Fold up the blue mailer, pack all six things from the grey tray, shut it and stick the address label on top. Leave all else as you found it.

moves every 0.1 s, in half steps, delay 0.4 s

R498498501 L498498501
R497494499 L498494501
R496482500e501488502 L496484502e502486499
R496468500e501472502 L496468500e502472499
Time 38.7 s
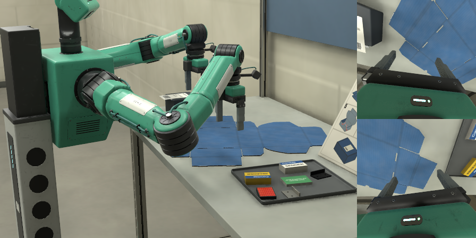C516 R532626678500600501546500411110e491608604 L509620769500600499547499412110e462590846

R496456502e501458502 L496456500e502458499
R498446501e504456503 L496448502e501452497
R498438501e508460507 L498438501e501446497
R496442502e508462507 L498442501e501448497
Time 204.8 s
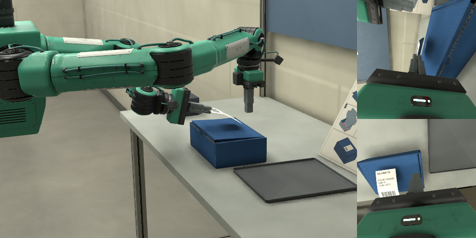C516 R546611664500600500530500404000e489561591 L520615686594524526477597494000e444580760

hold
hold
hold
L497498504
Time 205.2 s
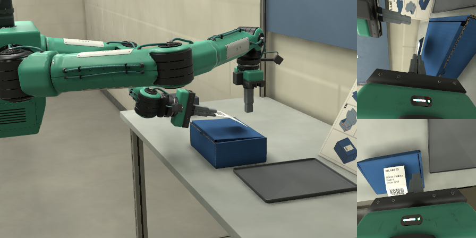C516 R546611664500600500530500404000e489561591 L522616681594524526477597493000e447581753

hold
hold
hold
R486510533500502500500 L494518501
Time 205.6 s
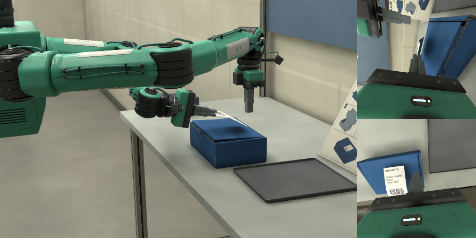C516 R546611664500600500530500404000e489561591 L522616681594524526477597494000e447581753

R476522565 L491538500
R472530583500504500500 L491550500
R472530579 L491548500
R477538555e502518546 L493528499e499512494
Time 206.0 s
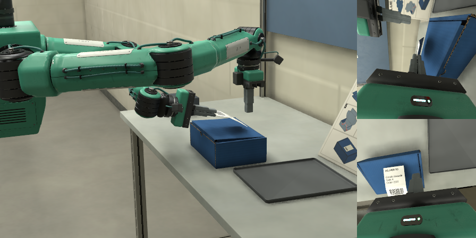C516 R546611665500600500529500404000e489561591 L522616681594524526477597494000e447581754

R486546533500502500500e502518533
R492552515
R496552505
R496542502
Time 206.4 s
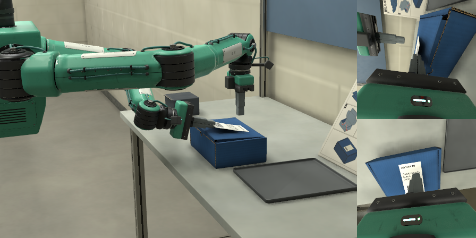C516 R541618681500600500527500404000e490565602 L520627681594524526477597493000e446588753

R497526499
R496516500
L496498500501500502514
L496500500501500502509
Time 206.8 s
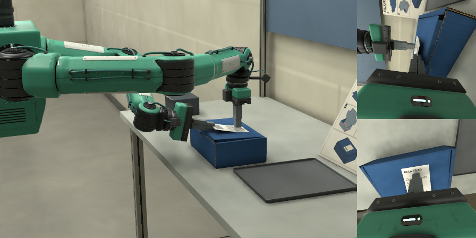C516 R540629683500600500526500404000e490570606 L520627681594524526477597494000e446587752

L491500500
L467492493
L443484487
L432480491
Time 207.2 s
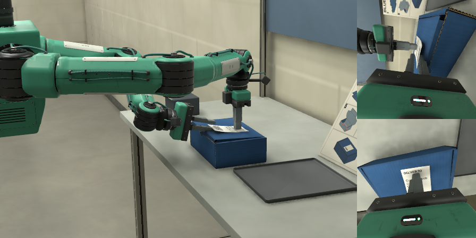C516 R540630684500600500526500404000e490571606 L520626681594524526477597494013e446587752

R498512501 L432480505500500500514e497492515
R498500501 L438480537499504507500
R493488499 L452482571499508514521
R469484494 L464484594497512515500
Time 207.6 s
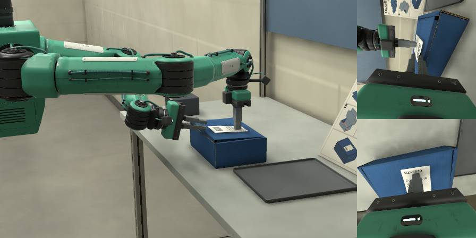C516 R540630684500600500526500404000e490571606 L512625679594524526476597494008e446588752

R448484487 L471484602497512515513e443460621
R452498487 L472484604497510515500e433456620
R474512494 L472486601498510517512e423458614
R490520498 L475488602496512518500e411458609
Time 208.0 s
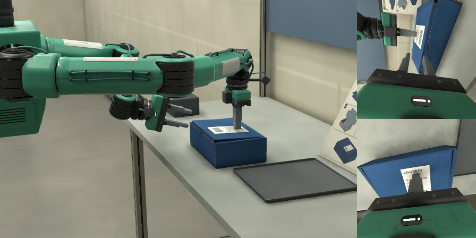C516 R539629683500600500526500404000e490571606 L501621688593531521470595494035e442585763

R497518499 L478488595497510515500
R497518499 L485492560498506508500
R497516499
R497504499
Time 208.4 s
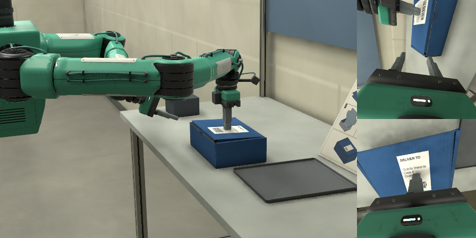C516 R532630681500600500526500404000e490571599 L495618709590542512459591495060e429576788

R492492498e500492500
R463488490e499488480 L500498500
R436486482502500499500e497492461
R446500484
